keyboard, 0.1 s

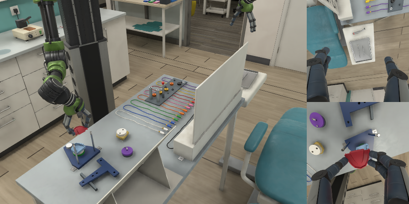R -353 747 932, 2 100 -3, -80 0 -60, 47, tips 0 -32 145, 12 34 146, -12 30 146. L 504 514 1553, -1 100 0, -63 -1 77, 126, tips 0 75 145, 12 -74 147, -12 -74 147. Base. Camera 909, -2 55 83, 100 3 0

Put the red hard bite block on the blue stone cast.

R> a5 f15 i1 q2 j1 x14
